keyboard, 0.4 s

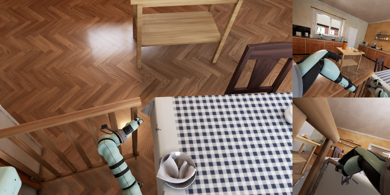R 0 994 484, 42 64 64, 71 -67 21, 0, tips 12 33 104, 17 40 104, 4 35 102. L -533 648 312, 85 49 17, 8 19 -98, 81, tips 13 10 103, 18 -89 104, 3 -89 105. Camera 1779, 3 85 52, 100 -3 0

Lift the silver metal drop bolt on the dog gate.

R> d12 f1 s92 e7
